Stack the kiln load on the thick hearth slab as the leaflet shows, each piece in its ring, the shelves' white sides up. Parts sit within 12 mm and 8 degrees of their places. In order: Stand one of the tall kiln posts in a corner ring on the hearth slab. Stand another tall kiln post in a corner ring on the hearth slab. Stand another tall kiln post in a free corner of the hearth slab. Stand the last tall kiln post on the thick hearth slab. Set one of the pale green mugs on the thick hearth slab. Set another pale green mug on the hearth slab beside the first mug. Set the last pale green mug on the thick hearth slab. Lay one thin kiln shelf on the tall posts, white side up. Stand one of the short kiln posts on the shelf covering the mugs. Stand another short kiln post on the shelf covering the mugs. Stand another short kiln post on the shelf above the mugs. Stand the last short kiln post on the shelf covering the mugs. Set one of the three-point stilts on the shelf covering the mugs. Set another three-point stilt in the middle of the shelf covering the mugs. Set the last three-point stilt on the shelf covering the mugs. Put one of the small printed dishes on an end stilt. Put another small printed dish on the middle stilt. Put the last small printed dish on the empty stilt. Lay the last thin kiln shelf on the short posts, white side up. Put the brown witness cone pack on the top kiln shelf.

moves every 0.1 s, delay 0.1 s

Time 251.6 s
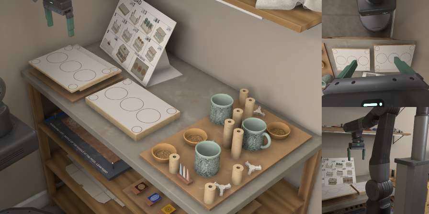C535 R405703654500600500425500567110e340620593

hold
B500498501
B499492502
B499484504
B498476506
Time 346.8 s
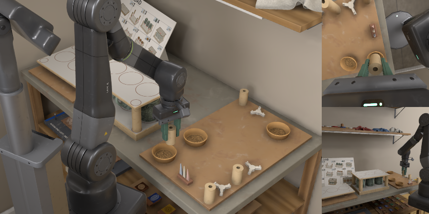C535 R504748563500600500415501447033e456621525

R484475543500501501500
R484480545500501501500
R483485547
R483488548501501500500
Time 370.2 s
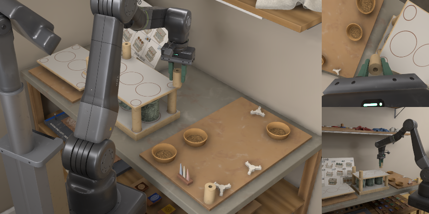C535 R510734625500600499405500532033e464632557

R494501509
hold
hold
hold
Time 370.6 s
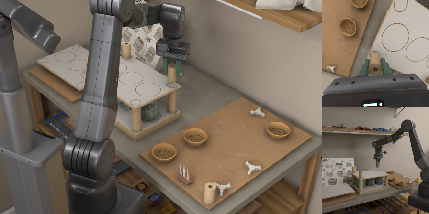C535 R506734630500600500405500532033e463633560

hold
hold
R501499498
hold
hold
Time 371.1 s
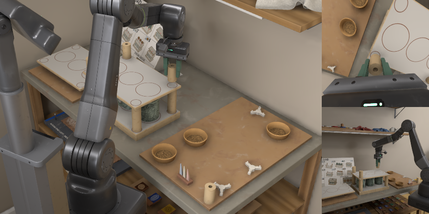C535 R506734630500600500405500532033e463633560

hold
R499507499
R499513499
R499513499
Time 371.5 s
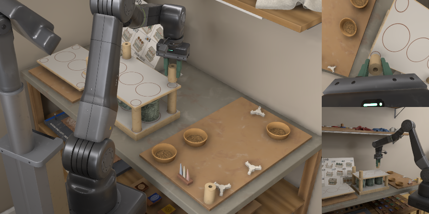C535 R506736630500600500405500532033e464633560

R499509499500500500514
R500504499
R500501499
hold
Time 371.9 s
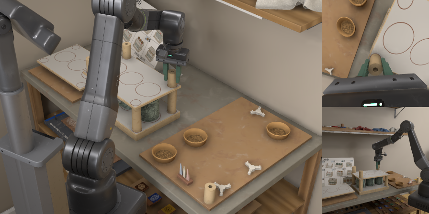C535 R506740630500600500405500532043e464634562

hold
hold
R500488499
R500476498500500500511
R500468496
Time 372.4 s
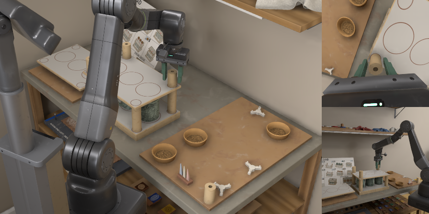C535 R506739630500600500405500532047e464634562

R501469491
R505478477500501500500
R509490463500502500500
R512498453500502500500
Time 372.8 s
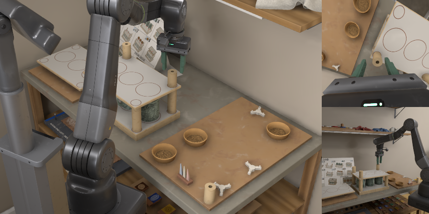C535 R507727625500600500405500532058e462630554

R512503448500502500500
R512507447
R512509447499502500500
R513510448499502500500
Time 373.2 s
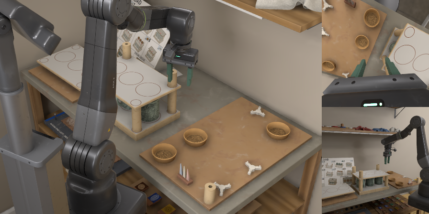C535 R513728604500600501406500535058e461625541

R513510448500502500500
R512511448500502500500
R512512448499502499500
R513512449499502499500
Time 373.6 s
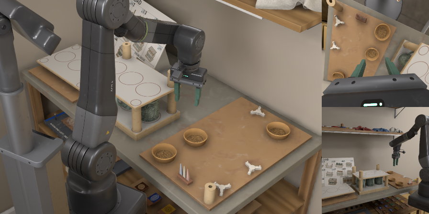C535 R519733581499600501407499538058e460623531

R513512449
R512513449500502500500
R512514449
R513515450499502500500
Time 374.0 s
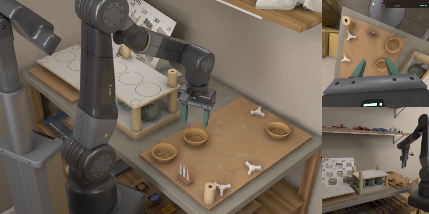C535 R524738559500600501408499540058e461622525

R513516450499502499500
R512518451499502499500
R512520452499502500500
R512523455499502500500
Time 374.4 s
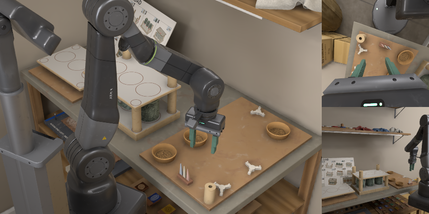C535 R530746537500600501410500543058e465622522

R510526460
R507524472499501499500
R504520485
R501512495
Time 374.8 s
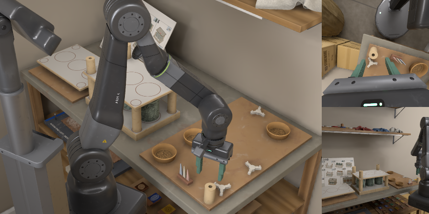C535 R534756520500600500411500545058e477625521

R500504500500500500500
hold
R499499500
hold
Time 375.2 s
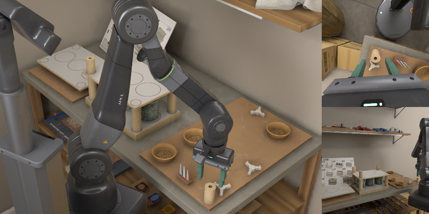C535 R535759519500600500411500545058e480626521

hold
R499500501
R498500502
hold
hold
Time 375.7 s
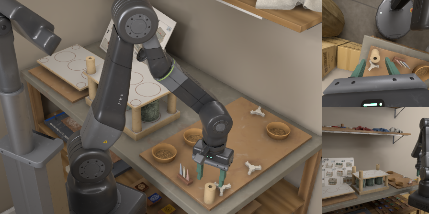C535 R534759519500600500411500545058e480626521

hold
R499509500
R499519500500501500500
R500528501
R500531501
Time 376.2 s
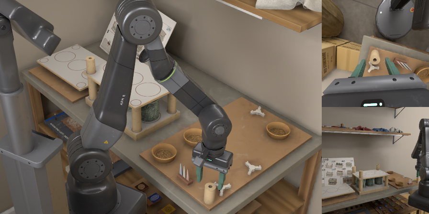C535 R534763519500600500411500545058e484627522

R499525500
R499515500
R498506500
hold
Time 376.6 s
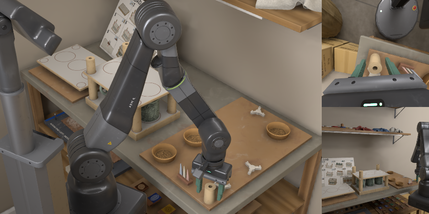C535 R535774519500600500411500546058e494632525

R499500500
R499500500500500499460
R499499500500500499460
R499499500500500500460
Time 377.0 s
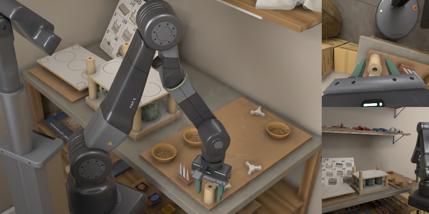C535 R534775519500600500411500546058e495633525

R500499500500500500460
R500500500500500500467
R499500500
R499498501
R498488502
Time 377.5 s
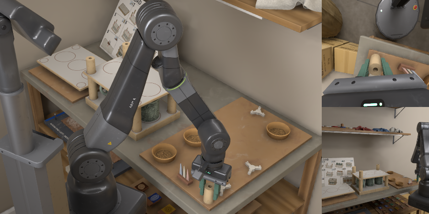C535 R534775519500600500411500546033e495633525

R496477504
R489468513500499500500
R482463524500498500500
R476466532500498500500
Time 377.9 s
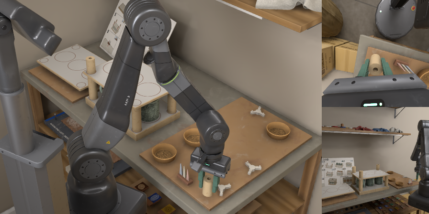C535 R533766522500600500411500545033e485628524

R472471536500498500500
R471476539500498501500
R470478540500498501500
R470481541501498501500
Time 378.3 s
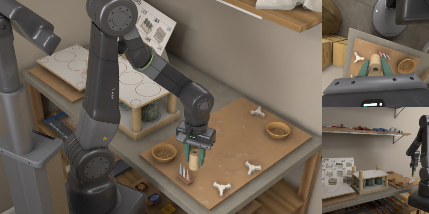C535 R521753537501600499409501542033e465622523

R469483542501497500500
R469484542
R469484543501498501500
R469485543501497501500
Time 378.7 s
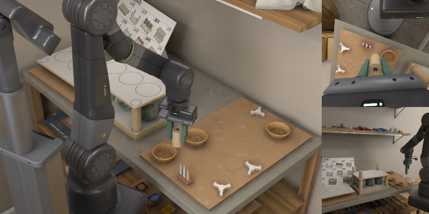C535 R508745555501600499408501539033e453621520

R469486543
R469487543500498501500
R469487544500498501500
R469488544501498501500
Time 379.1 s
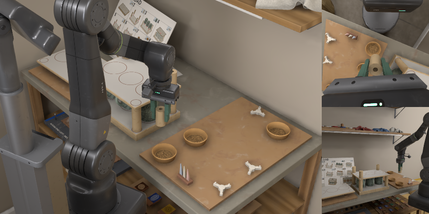C535 R495739573501600499407501536033e449620519

R469489543501498501500
R469491542500498500500
R471494541500498500500
R478499532501498501500
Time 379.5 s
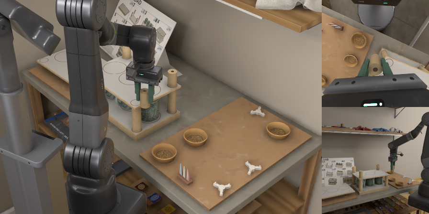C535 R481734592501600499406501533033e449621525

R486503521
R493503510
hold
hold
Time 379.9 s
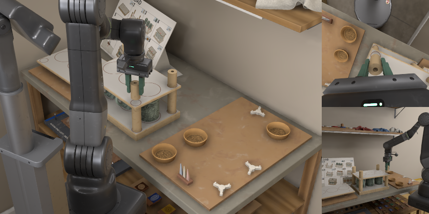C535 R474734602500600500405500532033e448622531

hold
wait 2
R501500499
hold
hold
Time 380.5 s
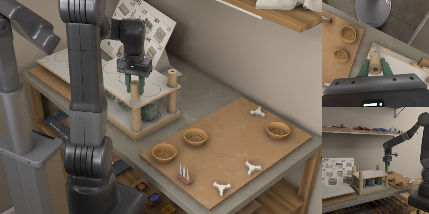C535 R474734602500600500405500532033e448622531

hold
R500506499
R499513499
R499514500
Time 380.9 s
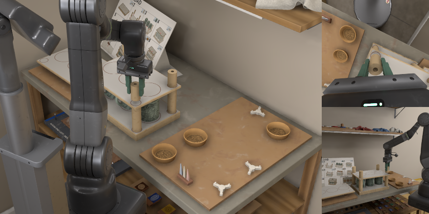C535 R474736601500600500405500532033e449622532

R500510500500500500514
R500504499
R500501499
hold
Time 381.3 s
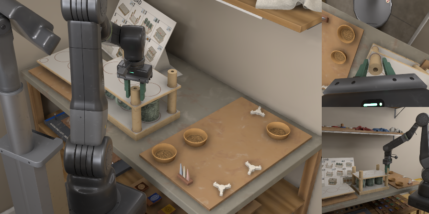C535 R474740602500600500405500532047e449622535

hold
hold
R500487499
R500474499
R502465497
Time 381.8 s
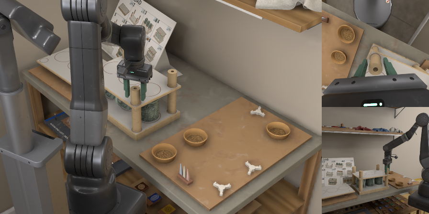C535 R474738602500600500405500532047e449622533

R506465493
R517475484
R528489475499501500487
R536502468499505500500
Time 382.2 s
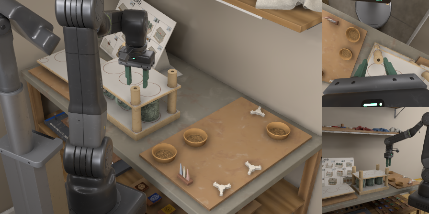C535 R478725598500600500405500532047e448621523

R539511465500510500500
R540517464500514499500
R540520464500515499500
R539522465500516499500
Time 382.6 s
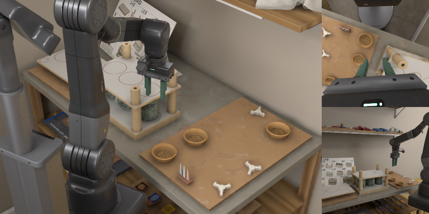C535 R494728584499600500410499544034e449620520

R538524465499516499500
R538525466499516499500
R538525466500516499500
R538525466500517499500
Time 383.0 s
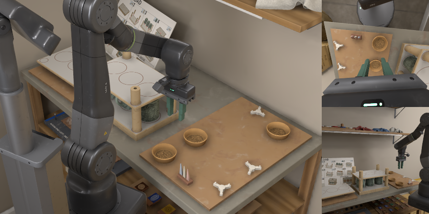C535 R511738569499600500423500564034e455621524

R538526466499517499500
R538526466499516499500
R538526467500516500500
R537527467500516500500
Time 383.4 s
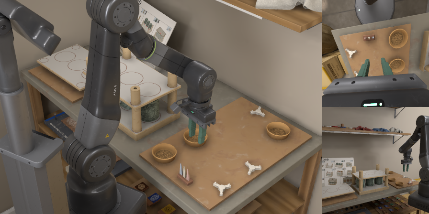C535 R527749554500600500441500581034e469624529

R537528467499515499500
R535529468499513499500
R532529471500510499500
R524525478500506499500
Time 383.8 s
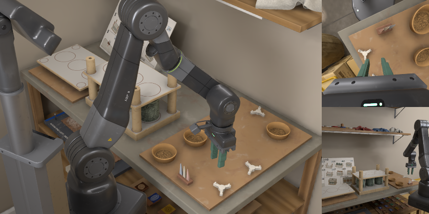C535 R543761540499600500460500592034e487630531

R515519486
R506510494
hold
R499500500
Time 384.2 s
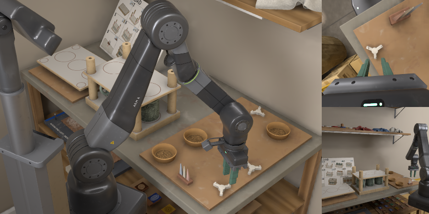C535 R551770533500600500465500594034e498635531

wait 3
R498499500
hold
R498499501
hold
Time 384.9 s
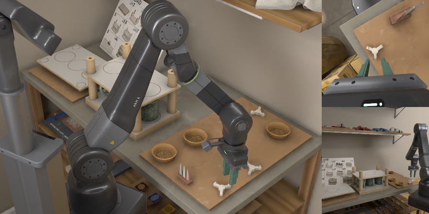C535 R551770533500600500465500594034e498635531

R498499500
hold
R499505500
R499516500
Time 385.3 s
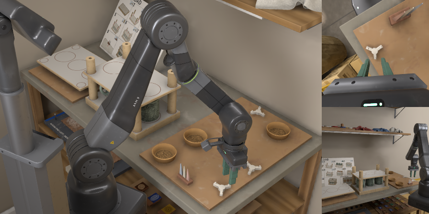C535 R551770533500600500465500594034e498635531

R499522500
R499520500
R499512500
R499505500
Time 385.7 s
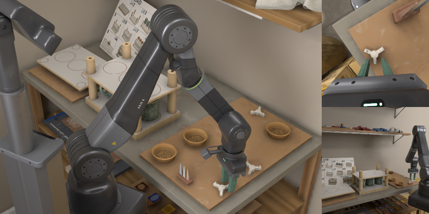C535 R551779533500600500465500594034e504639533

hold
R499499500
R499499500500501500466
hold
hold
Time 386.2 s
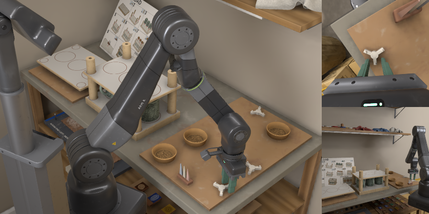C535 R551779533500600500465500594034e505640534

hold
hold
hold
R498493500
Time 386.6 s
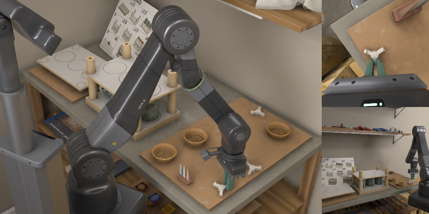C535 R551779533500600500465500594009e505640534

R498483501500499500500
R493472508500498499500
R486466518500498500500
R479465528500498500500
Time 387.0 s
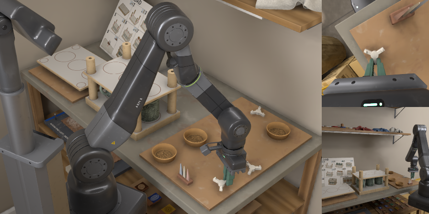C535 R550773535500600500464500593009e499636533

R474470534500497500500
R471475537500497500500
R471478538500497501500
R471480539500497501500
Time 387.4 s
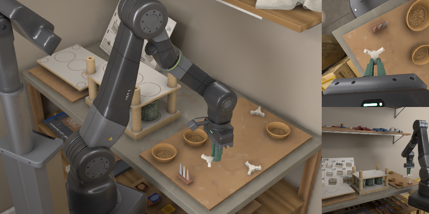C535 R540759549501600500461501592009e483629534

R470482540501497500500
R469484541501496500500
R469485541500496501500
R470486541500497501500
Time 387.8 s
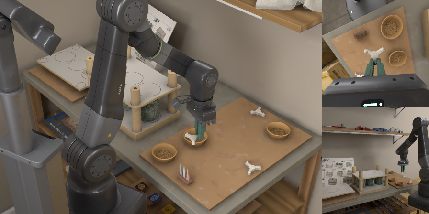C535 R527752566501600500456501590009e471626536

R470487541501497500500
R470486542501497500500
R470486542501497501500
R470487542501496501500
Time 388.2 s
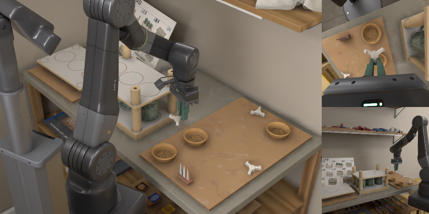C535 R514745584501600499452501588009e463625538

R470487541500496501500
R470487541500497500500
R470487542501497500500
R470487542501496501500
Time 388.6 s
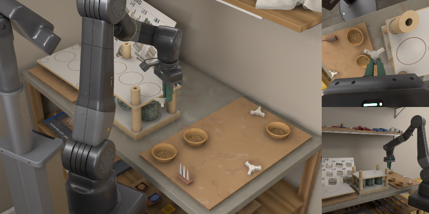C535 R500740602500600499447501585009e458625542

R470487541500496501500
R470487541500497500500
R470487540501497500500
R470488540501497501500
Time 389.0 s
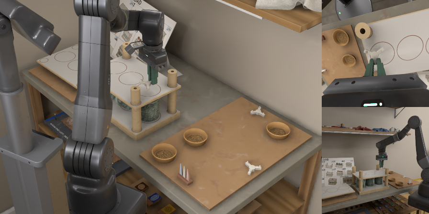C535 R487734620500600499443501582009e454627549

R469489541500497501500
R469491541500497500500
R469493541501497500500
R470496541501497500500
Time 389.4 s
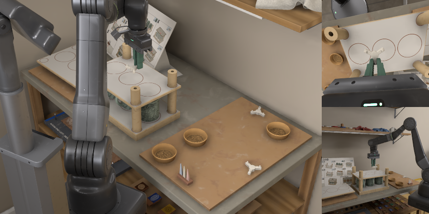C535 R474730639500600499439501579009e450631559

R470499541500497500500
R471507538500497501500
R474516533501497501500
R482521524
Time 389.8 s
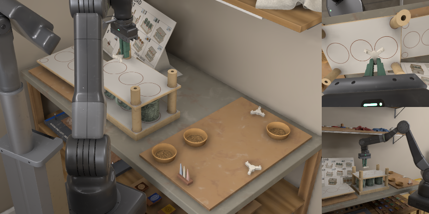C535 R460730657500600499436501577009e445638572

R491521512501498500500
R497516503
R500507499
hold
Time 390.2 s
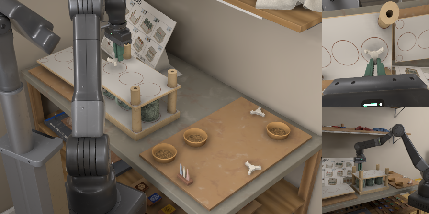C535 R455739664500600500433500575009e443644580

hold
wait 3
R501499497
R502498497
hold
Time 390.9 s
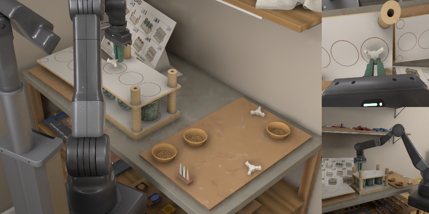C535 R455739664500600500433500575009e443644580

hold
hold
R500507499
R499513499
R499514499
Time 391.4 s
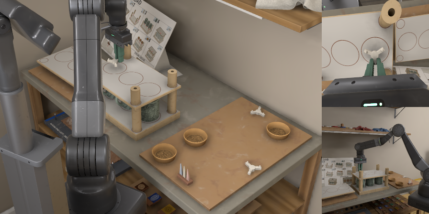C535 R456740664500600500433500575009e443644580

R500510499500501500514
hold
R501501499
hold
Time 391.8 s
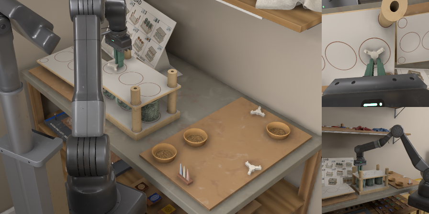C535 R455745664500600500434500575009e443645582

R500500499
hold
hold
hold
R501487498
